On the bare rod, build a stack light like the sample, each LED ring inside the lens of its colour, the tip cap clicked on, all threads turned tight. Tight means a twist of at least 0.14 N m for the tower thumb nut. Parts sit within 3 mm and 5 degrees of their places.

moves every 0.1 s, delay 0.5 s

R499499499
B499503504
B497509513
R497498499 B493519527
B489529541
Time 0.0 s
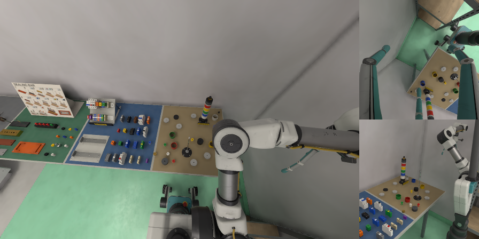C558 R628642292500600500400500506175t500404700i583548700m417548700e537586288 E504558

B485538553
B482545563
B479549571
B478552576
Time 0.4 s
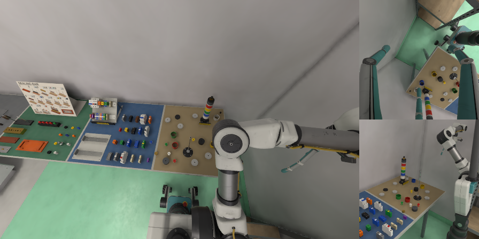C558 R627642292499600500400499506175t500404700i583548700m417548700e533586288 E504558

B477553579
B477553579
B477551576
B479548571
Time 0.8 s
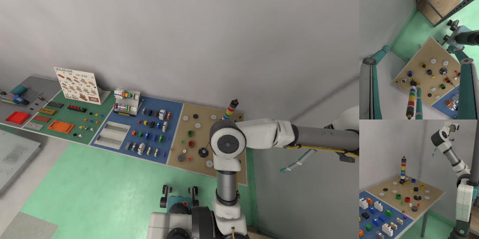C558 R625641292500600500400500506175t500404700i583548700m417548700e532586288 E504558

B481544563
B485537553
B489529542
B493519529
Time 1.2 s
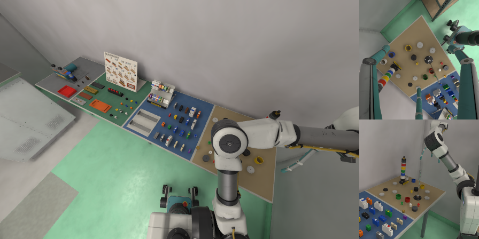C558 R628641292500600500400500506175t500404700i583548700m417548700e537586288 E504558

B496509515
B495498510
B487485520
B477472538
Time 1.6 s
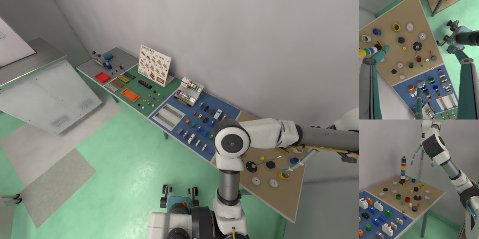C558 R630641292500600500400500506175t500404700i583548700m417548700e543586288 E504558

B469463551
B466460556
B469464551
B476473539
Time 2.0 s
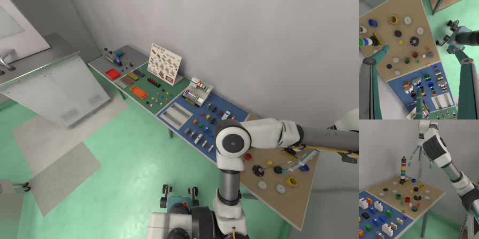C558 R631641292500600500400500506175t500404700i583548700m417548700e542586287 E504558

B487486521
hold
hold
hold
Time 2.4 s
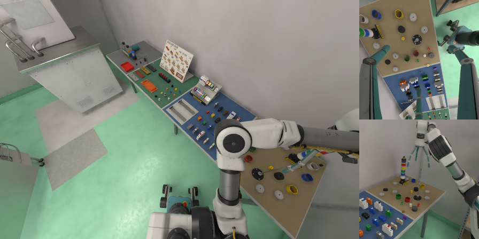C558 R629642293500600500400500506175t500404700i583548700m417548700e538586290 E504558

hold
hold
hold
hold
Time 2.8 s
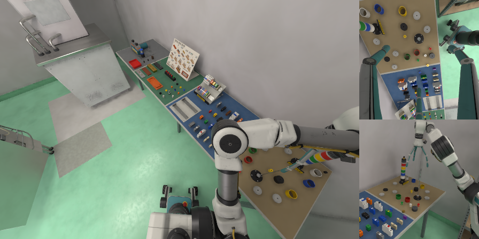C558 R626642293500600500400500506175t500404700i583548700m417548700e534586288 E504558

hold
hold
hold
E497500
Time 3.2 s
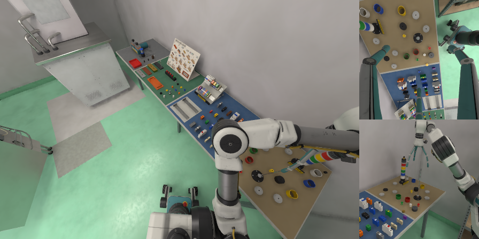C558 R628642292500600500400500506175t500404700i583548700m417548700e537586288 E504558

E481499
E454497
E421494
E389492
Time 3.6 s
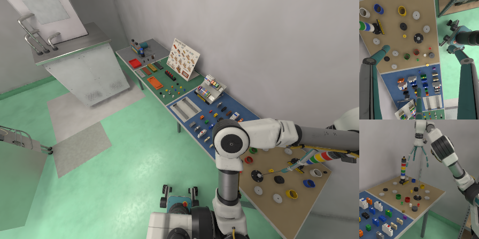C558 R628642292500600500400500506175t500404700i583548700m417548700e537586288 E504558

E363490
E346489
E340489
E345490
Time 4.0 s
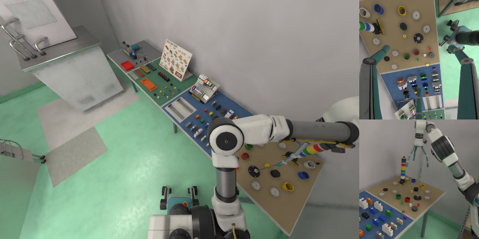C558 R618642310500600500400500492175t500404700i583548700m417548700e529586293 E495558

E360491
E385492
E417494
hold
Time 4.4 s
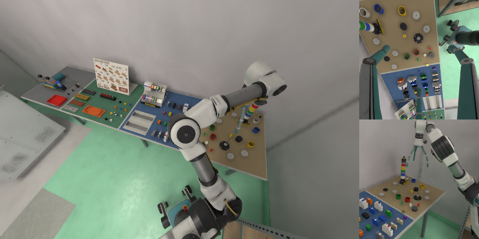C555 R544643367500600500428500431175t500404700i583548700m417548700e485587297 E456555

hold
hold
hold
hold
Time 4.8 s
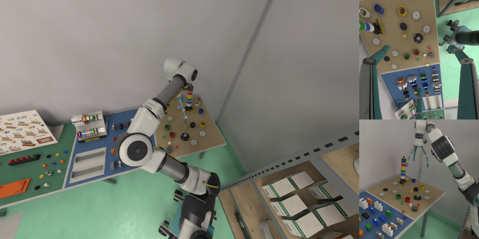C553 R482643372500600500465500406175t500404700i583548700m417548700e459587284 E431553

hold
hold
R504506509499501500500t500504500i497498500m503498500
R507513521498502501500t500509500i492495500m508495500
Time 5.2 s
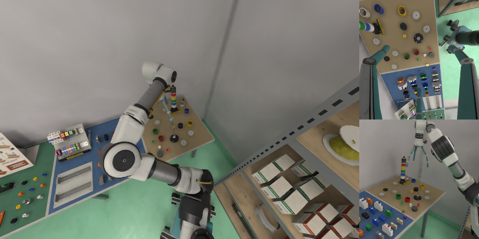C553 R471643371500600500472500404175t500404700i583548700m417548700e456588281 E426553

R510524537497504501500t500512500i490494500m510494500
R513531546496505502500t500511500i490495500m510495500
R517538549495506502500t500511500i490495500m510495500
R521542546494507503500t500511500i490495500m510495500e512513564
R526548538494509503500t500511500i491494500m509494500e514514560
R529551530494510503500t500511500i501499500m509494500
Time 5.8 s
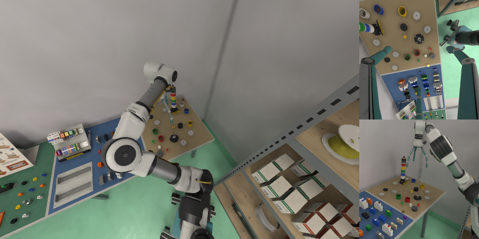C553 R473647377500600498470498405160t500413700i575543700m425543700e456588289 E426553

R530555523493510504500t500511500m509494500
R531556519493510504500t500511500m510495500
R531557516493510505500t500511500m510495500
R530558516493510504500t500511500m510494500
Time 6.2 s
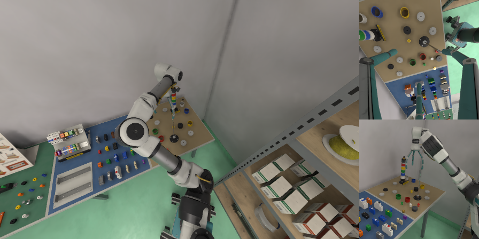C553 R481664394496599489461488409128t500430700i562536700m439535700e459592309 E426553

R529558516494509504500t500511500m510494500
R527559516495508504500t500512500m510494500e525528547
R526558515496507503500t500511500m510494500
R523555513497506503500t500507499i487492501m510494499
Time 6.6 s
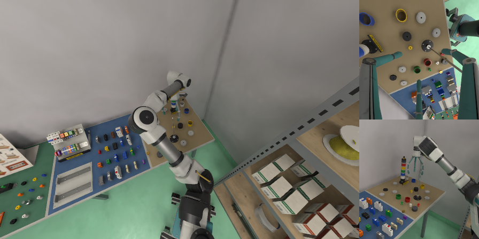C553 R490684400489598481451478416113t500445700i567539700m452528700e464599326 E426553

R517545509498504502500t500502500i498499500m501499500
R510532505499503502500i496498500m501500500
R505517501i496498499m499501500
Ri491495500
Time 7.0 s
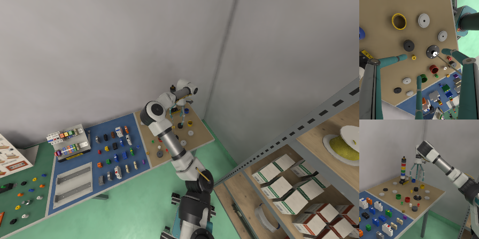C553 R498703405483596476445470422095t500459700i567539700m463521700e472608341 E426553

Rt500501500i490494500
Ri490494500
Ri490494500
Ri490494500
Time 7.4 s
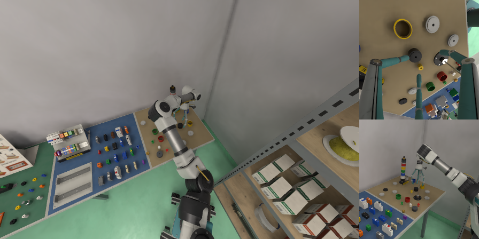C553 R502716408480594474443467425085t500460700i559534700m466520699e476614348 E426553

Ri490494500
Rt500502500i497499500m503498500
Rt500513497i486492498m517490497
Rt500499500i495497500m499500500
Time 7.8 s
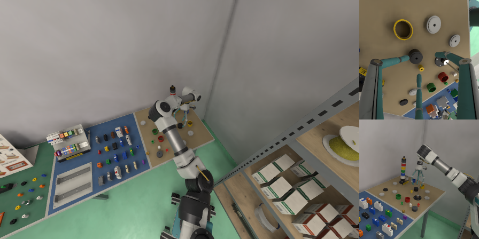C553 R502717408480595474443467425073t500461700i545526700m466520699e476614348 E426553

hold
hold
hold
R501498498
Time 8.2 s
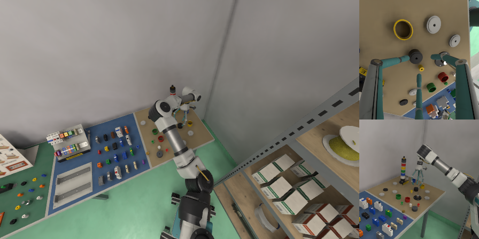C553 R502717408480595474443467425051t500469698i532519699m476514698e476614348 E426553

R502497498
hold
hold
hold
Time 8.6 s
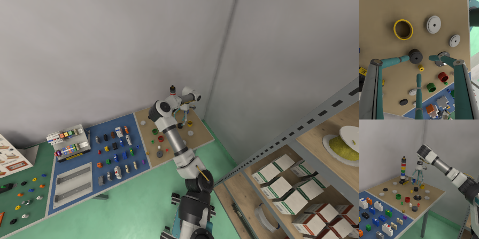C553 R502717408480595474443467425064t500461700i533519700m466519699e476614348 E426553

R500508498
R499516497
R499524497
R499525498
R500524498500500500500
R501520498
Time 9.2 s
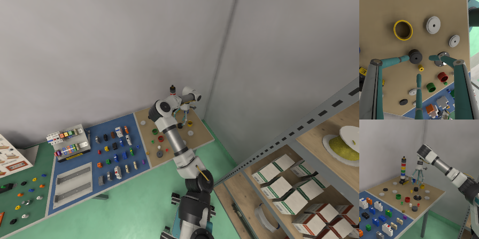C553 R502716408480595474443467425064t500461700i533519700m466519699e476614349 E426553

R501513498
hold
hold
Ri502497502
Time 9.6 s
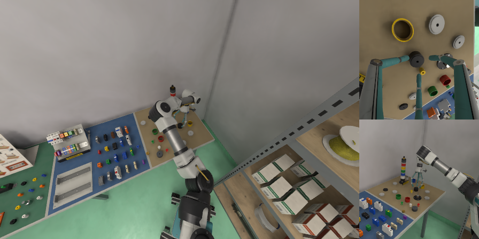C553 R502724407480595474443467425064t500461700i533519700m466519699e476618350 E426553

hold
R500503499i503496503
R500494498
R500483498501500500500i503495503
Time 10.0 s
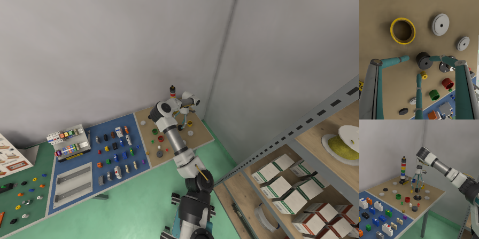C553 R502728408480594473443467425065t500461700i532522698m466519699e476620352 E426553

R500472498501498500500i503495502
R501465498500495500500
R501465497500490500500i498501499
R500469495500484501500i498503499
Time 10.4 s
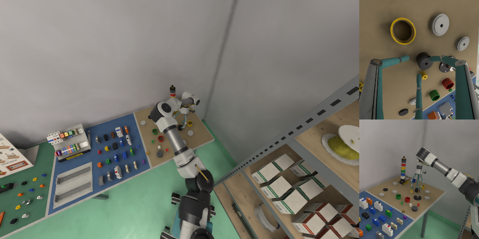C553 R502728408481594473442467425065t500461700i533522698m466519699e476620353 E426553

R498478491501481501500
R498489487501479501500
R499502486501480500500
R499511488500481500500
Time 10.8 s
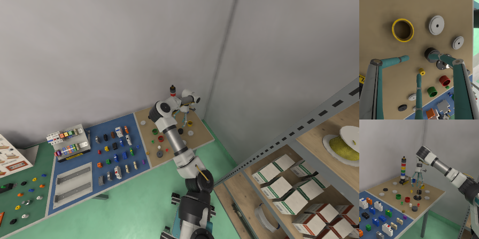C553 R502718407482594472446467422065t500461700i535517701m466519699e475616349 E426553

R499515492500485500500e501505504
R500514496500489500500e502507505
R500508498500494500500
hold
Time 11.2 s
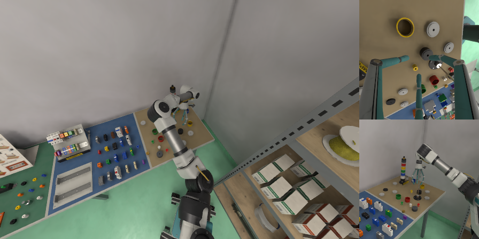C553 R502713404487594470464467413065t500461700i534520700m466519699e473612346 E426553

R500500498500499500500
hold
hold
hold
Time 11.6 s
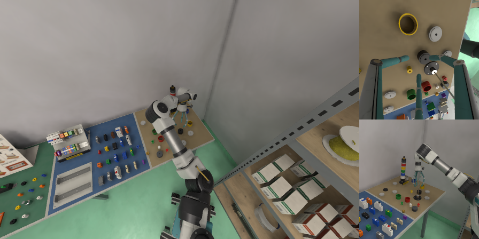C553 R502718402493594468480467408065t500461700i534520700m466519699e473613346 E426553

hold
R502493490501499500500
R503489481
R503490474501498500500
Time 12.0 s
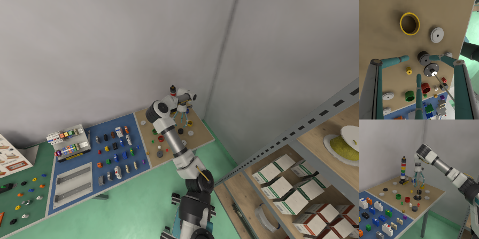C553 R502718401494594468481467408065t500461700i534520700m466519699e473613345 E426553

R502496474500497500500
R501508481
R500518489500498500500
R500525495
R501526498
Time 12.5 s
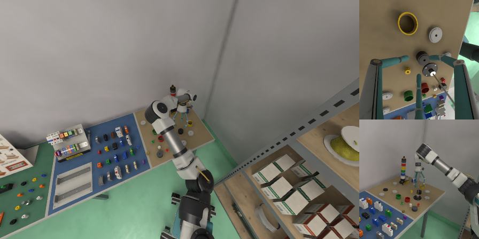C553 R503716397494595469482468407065t500461700i534520700m466519699e471609342 E426553

R501524498
R501520499
R501512498
R500505499
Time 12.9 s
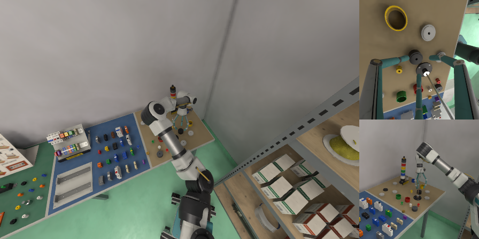C553 R503721392495595468484468407065t500461700i534520700m466519699e469610341 E426553

hold
hold
hold
hold
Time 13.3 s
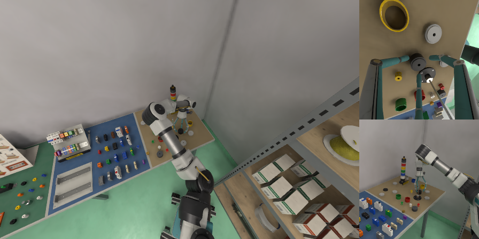C553 R503728392495595468485468407065t500461700i534520700m466519699e470613343 E426553

Rt500506500i495497500m505498500
Rt500511500i490494500m510495500
Rt500511500i490494500m510494500
Rt500505499i494496498m506497499
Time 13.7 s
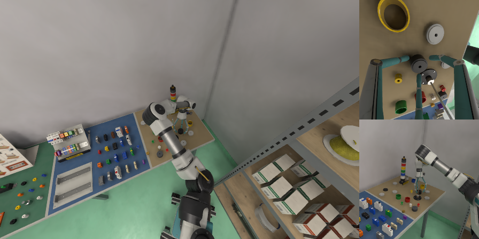C553 R503729392495595468484468407065t500461700i534520700m466519699e469613343 E426553

Rt500508498i490494497m510494498
Rt500511497i486492496m514492496
R501491498
R501479498
R503462496
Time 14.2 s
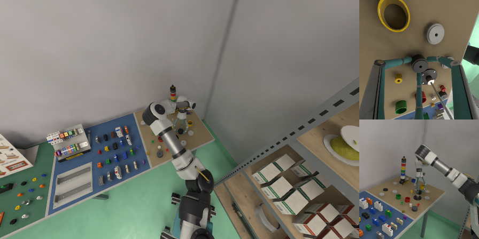C553 R503729392495595468484468407047t500471700i526515700m473516700e469613343 E426553

R506447491
R508437488
R507431487
R504430489e505473481
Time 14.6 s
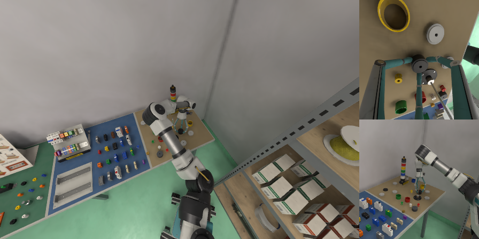C553 R503728392495595468484468407045t500472699i525514699m474515699e469612342 E426553

R502430490
R501429491
R500429491
R498429491
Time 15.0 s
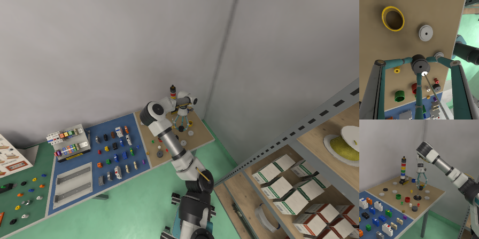C553 R505710390494595469484468406045t500472699i525514699m474515699e469603335 E426553

R497430490499499500500
R495431488e511482487
R490432486e510482485
R484439483
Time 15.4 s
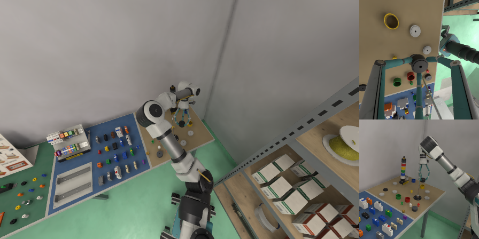C553 R505687387495595469484469406045t500472699i525514699m474515699e470594326 E426553

R476451479
R468471475
R460490472e486498474
R460502473e490496474
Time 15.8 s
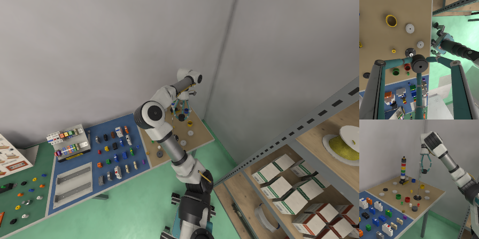C553 R503663384495595468485468406045t500472699i525514699m474515699e472586319 E426553

R467506477e492497478
R478504483
hold
hold
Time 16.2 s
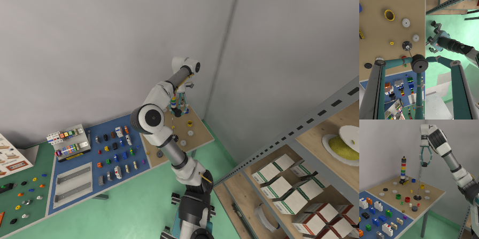C553 R494647377495595468485468406045t500472699i525514699m474515699e469584310 E426553

hold
R502499499
hold
hold
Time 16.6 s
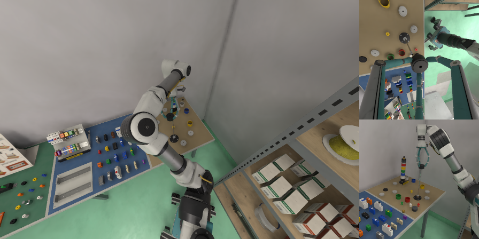C553 R484649370495595468485468406045t500472699i525514699m474515699e466582302 E426553

hold
R506500504
R511502510501500501500
R515503515502500501500
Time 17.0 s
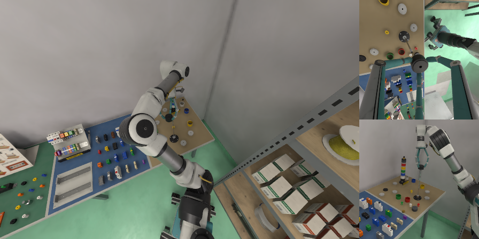C553 R483649370495595468485468407045t500472699i525514699m474515699e466582302 E426553

R516503516503500501500
R511503510
R506505504
R502506500
R501508498
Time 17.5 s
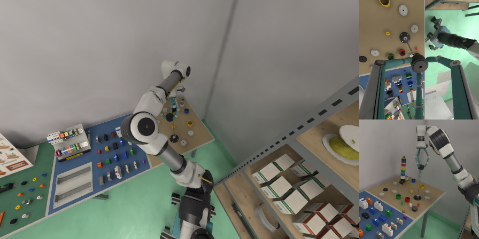C553 R486650373494595469485468406045t500472699i525514699m474515699e468582305 E426553

R500516498
R501527498
R500541499499500500500e493511512
R501550499
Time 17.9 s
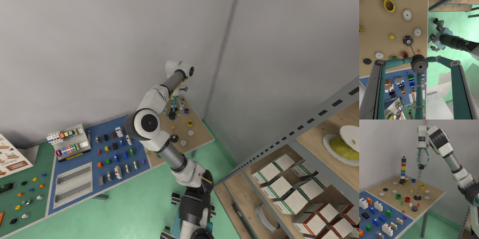C553 R488652376494595470485470406045t500472699i525514699m474515699e469583307 E426553

R501556499498500501500t500509498i487494497m514492496
R501558499
R501561499
R501563499500500500500
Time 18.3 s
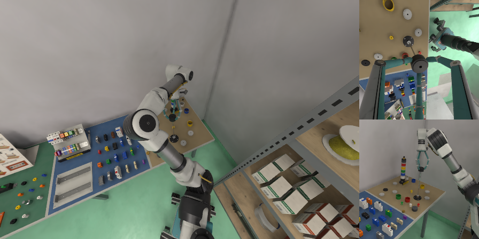C553 R488661376494595470485470406045t500472699i525514699m474515699e467585308 E426553

R501564498e492524523
R501564498e494524524
R501564498
R501561499
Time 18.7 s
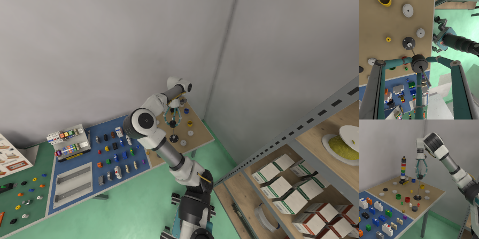C553 R488682376493594468486467407045t500472699i525515699m474515699e463591314 E426553

R501550499
R501538499
R501524498
R501515498
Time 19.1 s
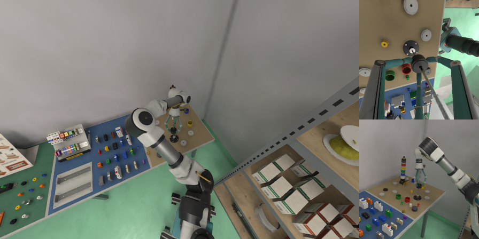C553 R489707376493594467486467407045t500472699i525515699m474515699e460598320 E426553

hold
R501502499
Ri488492497m515493496
hold
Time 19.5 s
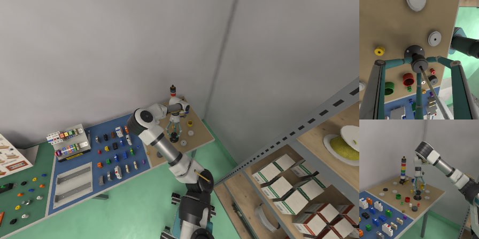C553 R489720376493594468486467407045t500472699i525515699m474515699e459605326 E426553

hold
Rt500504499i494496498m507496498
R500498499t500499500i499500500m500499500
Ri501501500m499500500
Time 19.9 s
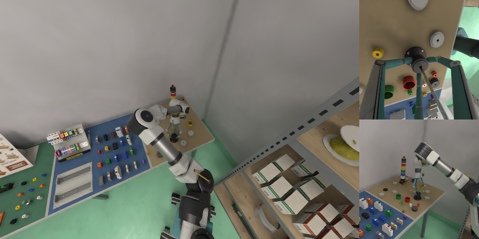C553 R489722376493595468486467407045t500472699i525515699m474515699e459606326 E426553

R501496499t500498500i501501500m499500500
R501487499t500498500i502501500m499501500
R501477500t500497500i502501500m498501500
R502469507t500497500i503502500m497502500
R503469516t500497500m498501500
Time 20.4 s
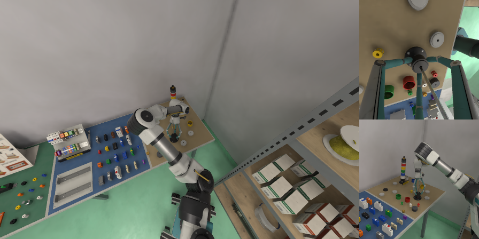C553 R489722376493595468486467407047t500471699i526516700m473516699e459606326 E426553

R502474527500498500500
R498482532499496500500t500498500i501500500
R485491528499492500500m499500500
R471498519500489500500
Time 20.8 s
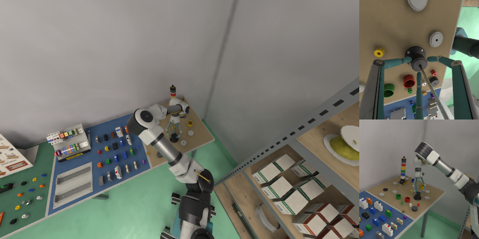C553 R489717376493595468486467407052t500468699i528517700m471517699e459603324 E426553

R458503505501484500500e489510497
R452505492501481500500
R455504479500478500500
R462502470500478500500
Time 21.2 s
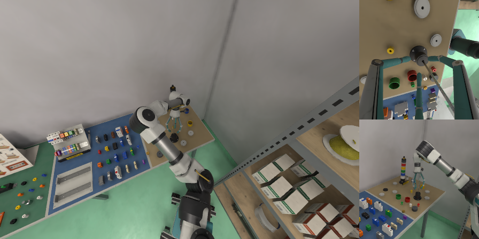C553 R489709385494594468488467406057t500465699i530518700m470518699e462604329 E426553

R470500463500478500500
R475499459501478500500
R478502454500477500500
R480506450500478500500
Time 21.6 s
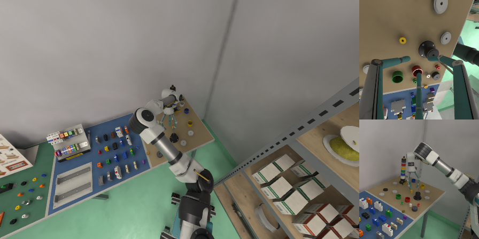C553 R473711386502594467510467406057t500465699i530518700m469518699e456607324 E426553

R483513448500480500500e488495460
R487518449500482500500
R492520459500486500500
R496518472500491500500
